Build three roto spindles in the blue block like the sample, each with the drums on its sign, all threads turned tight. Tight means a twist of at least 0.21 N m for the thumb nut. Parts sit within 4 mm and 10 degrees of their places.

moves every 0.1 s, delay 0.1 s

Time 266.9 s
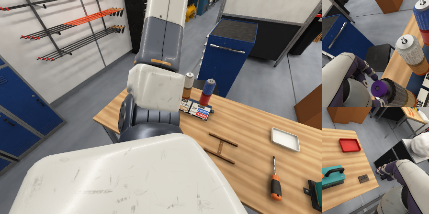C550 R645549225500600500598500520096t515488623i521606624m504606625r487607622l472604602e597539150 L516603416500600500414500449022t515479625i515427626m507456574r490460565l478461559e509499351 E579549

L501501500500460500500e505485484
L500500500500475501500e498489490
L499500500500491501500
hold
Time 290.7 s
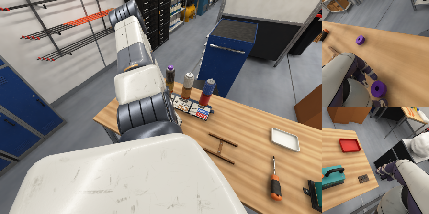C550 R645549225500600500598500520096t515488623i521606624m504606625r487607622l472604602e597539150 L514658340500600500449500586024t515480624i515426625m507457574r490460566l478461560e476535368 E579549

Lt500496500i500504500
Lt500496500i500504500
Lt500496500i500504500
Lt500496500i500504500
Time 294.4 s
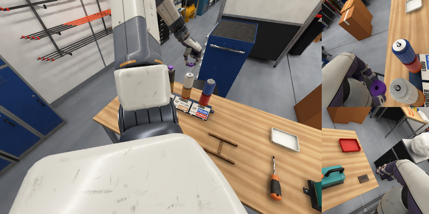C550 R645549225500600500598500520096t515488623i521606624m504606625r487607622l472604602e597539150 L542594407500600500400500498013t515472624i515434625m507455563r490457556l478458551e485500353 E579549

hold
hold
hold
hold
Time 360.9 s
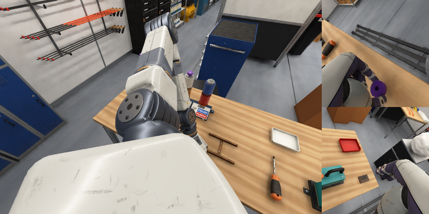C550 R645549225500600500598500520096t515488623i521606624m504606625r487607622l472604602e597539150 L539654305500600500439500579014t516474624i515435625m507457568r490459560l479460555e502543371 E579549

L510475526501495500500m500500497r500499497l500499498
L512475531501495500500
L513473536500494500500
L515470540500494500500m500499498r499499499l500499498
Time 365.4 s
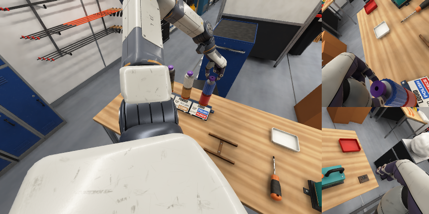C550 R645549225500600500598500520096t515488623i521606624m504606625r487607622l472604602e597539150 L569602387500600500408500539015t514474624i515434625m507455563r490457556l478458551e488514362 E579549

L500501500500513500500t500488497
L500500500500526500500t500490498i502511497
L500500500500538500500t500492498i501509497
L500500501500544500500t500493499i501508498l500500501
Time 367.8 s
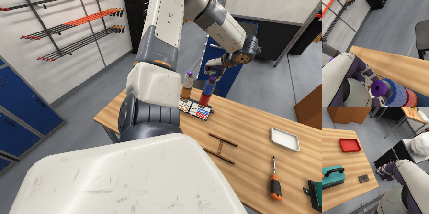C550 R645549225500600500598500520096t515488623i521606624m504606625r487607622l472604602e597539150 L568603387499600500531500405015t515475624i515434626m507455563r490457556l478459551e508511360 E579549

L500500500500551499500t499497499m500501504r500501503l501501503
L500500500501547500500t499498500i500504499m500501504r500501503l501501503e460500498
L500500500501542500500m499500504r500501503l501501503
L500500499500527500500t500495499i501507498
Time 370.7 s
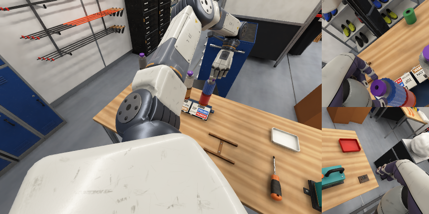C550 R645549225500600500598500520096t515488623i521606624m504606625r487607622l472604602e597539150 L569603387499600501542500591022t515479624i515427626m506457574r491459566l479461559e523527363 E579549

L499500500500447499500e446502512
L499500499499451500500
L500500499499457500500
L501500499500460500500
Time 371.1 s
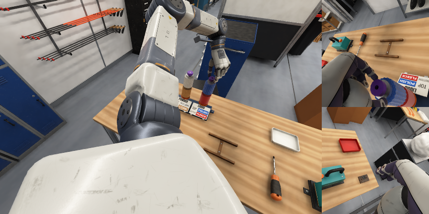C550 R646549225500600500598500520096t515488623i521606624m504606625r487607622l472604602e597539150 L568603387500600500466500594022t515479624i515427626m506457574r491459566l479461559e502528368 E579549

L501500499501459500500
L501499499500458499500e472474489
L500498500500455499500
L499499501501449500500
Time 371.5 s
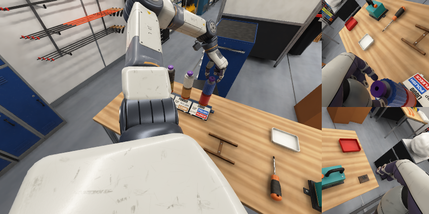C550 R645549225500600500598500520096t515488623i521606624m504606625r487607622l472604602e597539150 L569603386500600500419500559022t515479624i515427626m506457574r491459566l479461559e487523366 E579549

L499500501501446500500
L500500501501446500500
L501500501500448500500
L501500501501451500500
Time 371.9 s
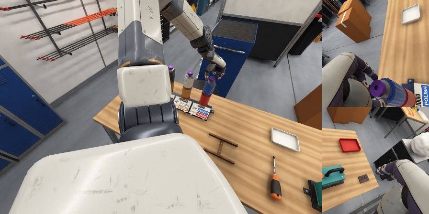C550 R646549225500600500598500520096t515488623i521606624m504606625r487607622l472604602e597539150 L569603387500600500401500486022t515479624i515427626m506457574r491459566l479460559e490503356 E579549

L501500500501466500500
L501500500501485500500
hold
L499500502500500500500
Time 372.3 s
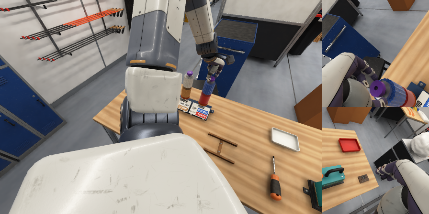C550 R645549225500600500598500520096t515488623i521606624m504606625r487607622l472604602e597539150 L568603387500600500420500441022t515479624i515427626m506457574r491459566l479460559e505491345 E579549

L499500501t500499500i500502500
L500500500500501500500t500495500i500506500
L501500499500503500500
L500501500500508500500t500495500i500505500
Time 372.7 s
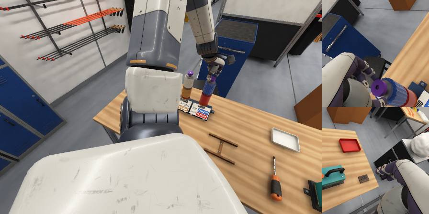C550 R645549225500600500598500520096t515488623i521606624m504606625r487607622l472604602e597539150 L569603387500600500420500440020t515478624i515429626m506457574r491459566l479460559e506491344 E579549

L499501501500513500500t500494499i500508498
L499500501500523500500t501481494i502521493m500500498r499500497l500500498
L500500501500536500500t503471490i505530488m500500497
L500500501500546500500t502475491i505526490m500500497l501500497
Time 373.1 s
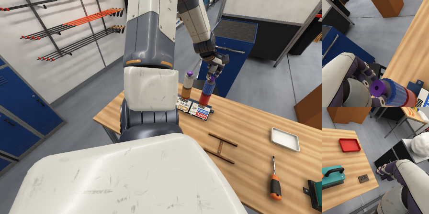C550 R645549225500600500598500520096t515488623i521606624m504606625r487607622l472604602e597539150 L568603387500600500412500452015t516475624i515432626m506457574r491459566l479461559e498495350 E579549

L500500500499551500500t500477492i504525491m500500497r500500497e465552532
L500500499499553500500t499478493i502524492m500500497l501500498
L501500499500553500500m500500497r500500497l500500498
L501500499500549500500t499481494i504522493m500500497r500500497l500500498
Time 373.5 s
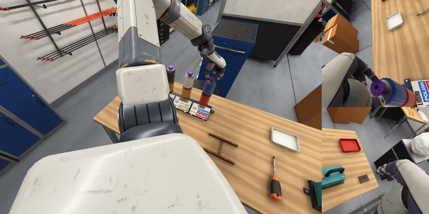C550 R646549225500600500598500520096t515488623i521606624m504606625r487607622l472604602e597539150 L569603387500600500402500519013t517473624i515433625m506457570r490460562l479460556e484515362 E579549

L500500500499542500500t498484495i503518494m500500497l500500498
L499500500499538501500t498489497i503513496m500500497r500499497l500499498
L499499500500536501500t498491498i502512497m500500497l500499498e535507503
L500500499500536501500t498491498m500499498r500499498l500499498
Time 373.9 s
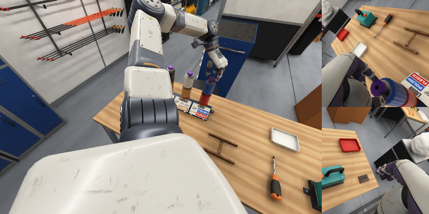C550 R645549225500600500598500520096t515488623i521606624m504606625r487607622l472604602e597539150 L568603387500600500441500581013t517473624i515433625m506457566r490460559l479460553e491531369 E579549

L501500499500539500500t499488497i502517495m500499498r500499498
L501500499500546500500t499486497i502518495m500499499l500499499
L501500499500551501500t499487497m500499499r500499499
L501500499500554501500i503517495r500498499
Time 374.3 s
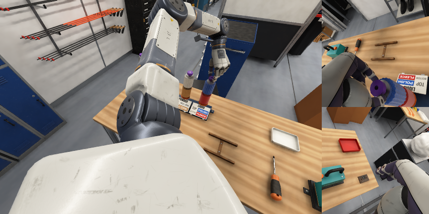C550 R645549225500600500598500520096t515488623i521606624m504606625r487607622l472604602e597539150 L568603388501600500495500600014t515473624i515433625m506456563r490458557l478459552e509530368 E579549

L500500499500554501500t500488497i503515496
L500500499500554500500t499490497i502513496
L500500499500554500500i502512497
L500500500500554500500t499491498
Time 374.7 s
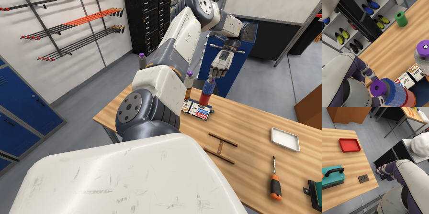C550 R645549225500600500598500520096t515488623i521606624m504606625r487607622l472604602e597539150 L568603387500600500568500573015t515474624i515433625m506455563r490457556l478458551e525528362 E579549

L500499500500554500500t499487497i502514496
L500499500500554501500t500484496i503517495e491484497
L500500500500554500500
L500500500500554500500
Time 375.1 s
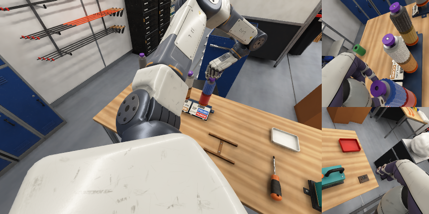C550 R645549225500600500598500520096t515488623i521606624m504606625r487607622l472604602e597539150 L568603387500600500600500503015t515474624i515434625m506455563r490457556l478458551e525521360 E579549

L499499500500553500500i502517495
L500499500501553500500
L500500501501553500500
L500499501500554500500t499486496i502515496
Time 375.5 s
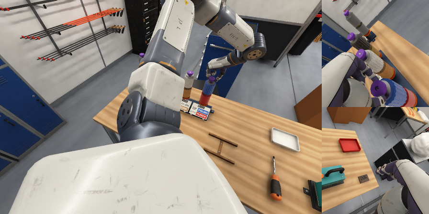C550 R645549225500600500598500520096t515488623i521606624m504606625r487607622l472604602e597539150 L568603387500600500579500438015t515474624i516434625m506455563r490457556l478458551e514516361 E579549

L499499500500554500500
L500499500500554500500t499487497i502514496
L500499500500553500500t499488497e449506501
L500499500501549500500i502513496
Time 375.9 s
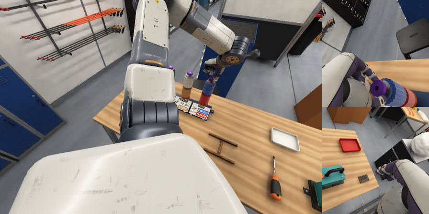C550 R645549225500600500598500520096t515488623i521606624m504606625r487607622l472604602e597539150 L568603387500600499501499400015t515474624i515434625m506455563r490457556l478458551e493518364 E579549

L500499500501542499500t499489497i502512497
L499499500500524499500
L499499501500508500500
Lt499489497i502514496
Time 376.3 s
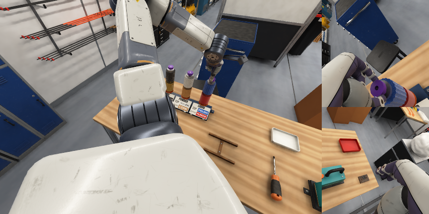C550 R645549225500600500598500520096t515488623i521606624m504606625r487607622l472604602e597539150 L569603387500600500448500415015t515474624i515433625m506455563r490457556l478458551e481516362 E579549

hold
hold
Lt499487497
Lt499486497i502515496
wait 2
L499499500t500487496i503514496
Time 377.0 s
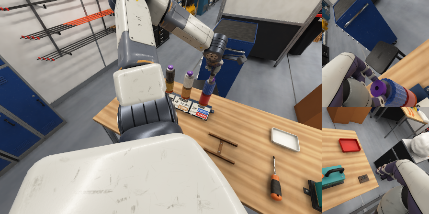C550 R645549225500600500598500520096t515488623i521606624m504606625r487607622l472604602e597539150 L568603387500600500446500416015t515474624i515434625m506455563r490457556l478458551e481516362 E579549

Lt499489497i502512497
Lt499491498i502510498
L500499500500497500500t499496499i500505499
L500499500500492500500t500501500i499500500
L500499500500481500500t500502500i500498500
L500499500500467500500t500504500i500496500e520510508
